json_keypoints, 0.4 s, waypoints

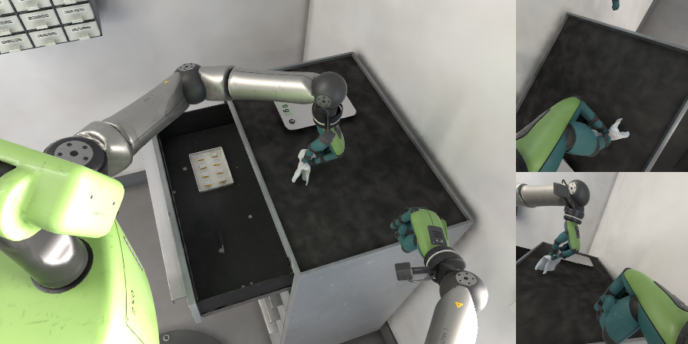R 649 27 259, -9 55 -83, 41 78 47, 0, tips 21 43 80, 18 45 123, 6 43 74, -10 40 66, -22 38 60. L 541 257 244, -49 21 -85, -78 34 53, 0, tips 14 -38 125, 16 -52 126, 6 -45 63, -10 -43 56, -22 -41 51. Camera 230 -289 1049, 18 56 -81, 95 -30 0
{"right": {"points": [659.6, -38.8, 358.5, 644.5, 19.3, 254.1, 652.7, 34.9, 263.5], "thumb": [21.4, 43.5, 80.4], "index": [17.7, 44.9, 123.5], "middle": [6.4, 43.4, 74.3], "ring": [-10.0, 40.2, 65.9], "little": [-22.2, 38.3, 60.0]}, "left": {"points": [599.9, 231.4, 345.9, 533.5, 260.2, 249.7, 549.0, 253.5, 239.0], "thumb": [14.5, -37.6, 125.3], "index": [16.5, -51.9, 125.8], "middle": [6.0, -45.1, 62.6], "ring": [-9.7, -43.1, 55.8], "little": [-21.7, -41.5, 50.8]}}

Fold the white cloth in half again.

{"right": {"thumb": [21.8, 44.5, 80.9], "index": [17.0, 46.9, 123.9], "middle": [6.4, 43.3, 74.3], "little": [-22.2, 38.3, 59.9]}, "left": {"points": [579.6, 239.5, 359.6, 539.4, 257.3, 247.5, 557.0, 249.7, 241.8], "thumb": [15.8, -52.7, 120.3], "index": [18.8, -37.9, 121.0], "middle": [6.0, -45.2, 62.5], "ring": [-9.8, -43.4, 55.6], "little": [-21.2, -41.2, 51.1]}}
